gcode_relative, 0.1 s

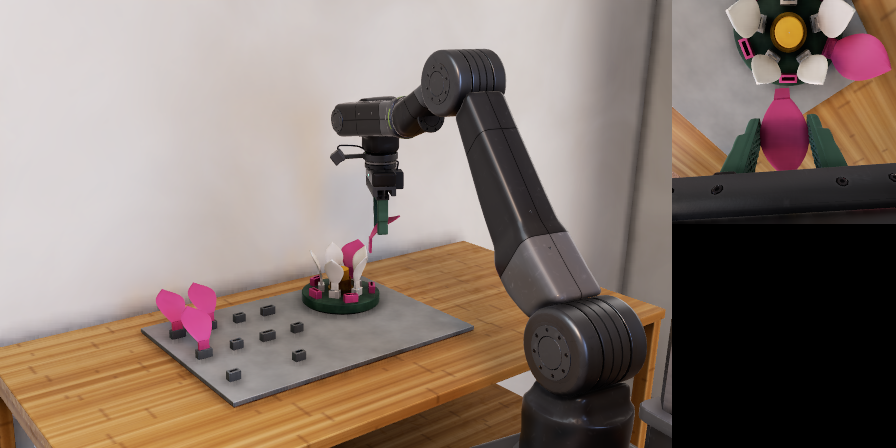R 703 -70 980, -2 -3 -100, 92 -39 0, 43. Base. Camera -652 755 1430, 85 -45 -27, -47 -88 1

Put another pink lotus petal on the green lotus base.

G91 G1 X0.2 Y-1.6 Z-10.6 A-0.1 B-0.4 C-0.3 S40.4
